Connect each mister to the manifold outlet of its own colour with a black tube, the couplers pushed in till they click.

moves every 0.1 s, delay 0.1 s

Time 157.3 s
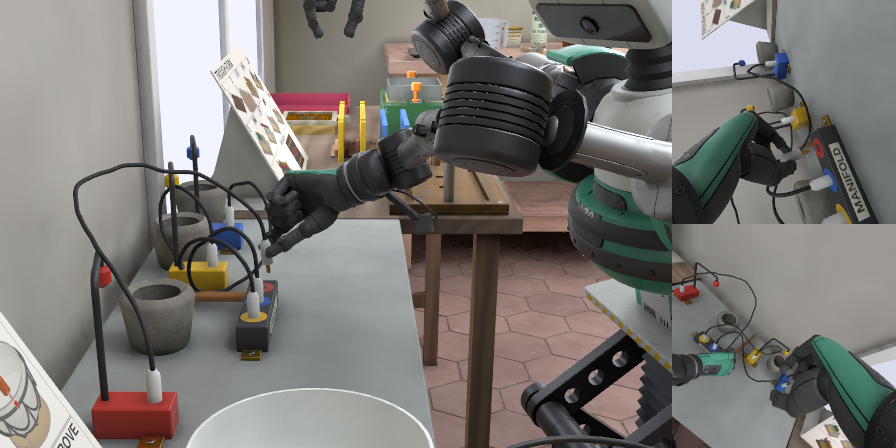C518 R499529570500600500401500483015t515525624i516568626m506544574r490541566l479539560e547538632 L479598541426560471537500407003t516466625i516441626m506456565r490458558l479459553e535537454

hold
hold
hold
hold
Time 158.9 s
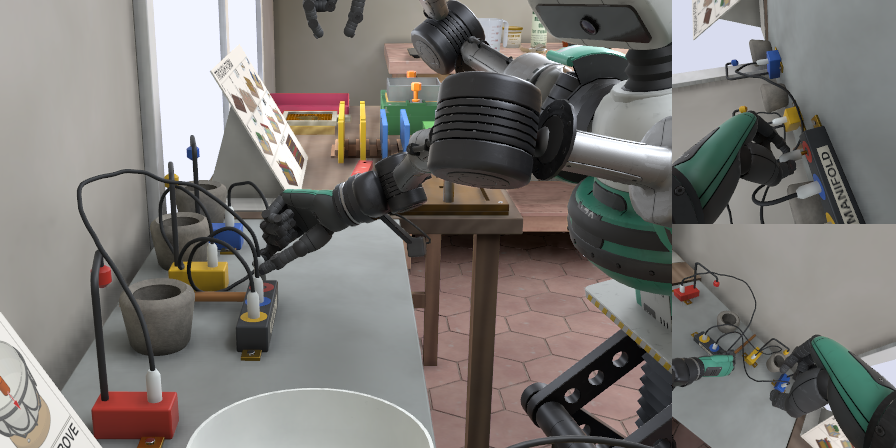C518 R499529570499600500401500483015t515525624i516568626m506544574r490541566l479539560e547538632 L477605542424557470537500407003t515466625i516441626m506456565r490458558l479459553e534541456

Lt503492497i502508497r500499499
L500501499t503490497i502510497m500500499r500499498l500500499
Lt503489496i502511496m500500498
Lt503488497i502513496l500500498
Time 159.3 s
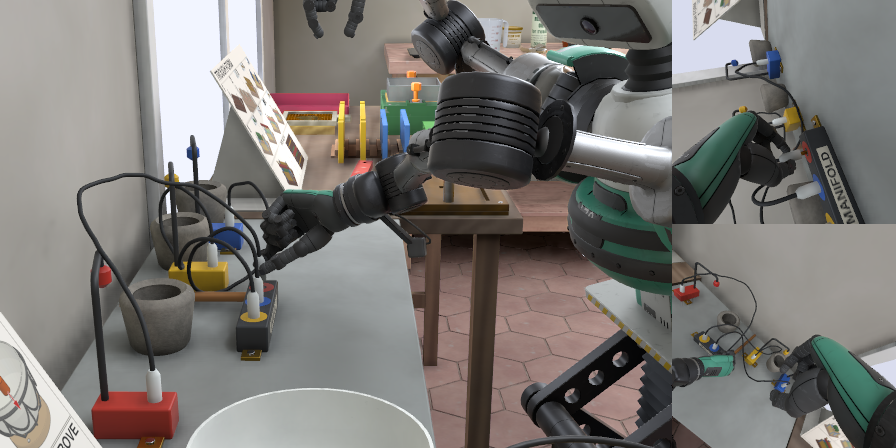C518 R499529570499600500401500483015t515525624i516568626m506544574r490541566l479539560e547538632 L477605541424557470537500407002t516465624i516441625m506455564r490457557l478459552e534541456

Lt503487496i502514495
Lt503483494i503518493
L500504499t504473489i505527488
R500500500 L500507498t504472488i505528486
L500508497t505472488
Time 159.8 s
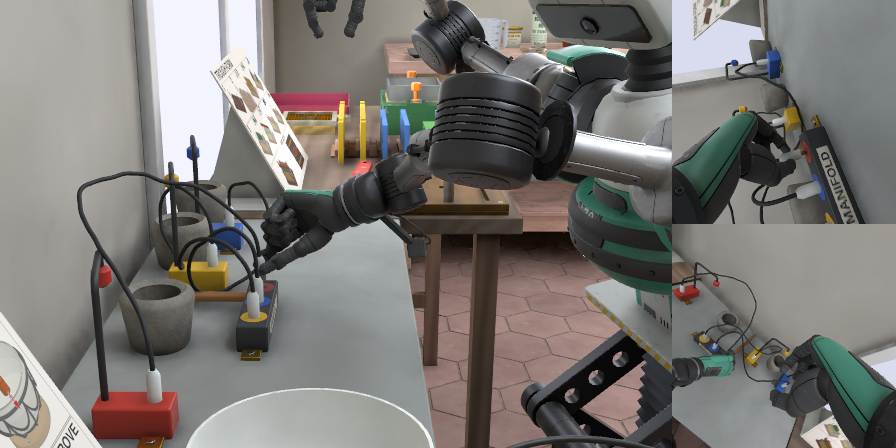C518 R499529570499600500401500483015t515525624i516568626m506544574r490541566l479539560e547538632 L477605541423557470537501407001t515464624i516441625m507456563r490457557l478459551e534542456

L500509497i506528486
Lr500499499
hold
hold
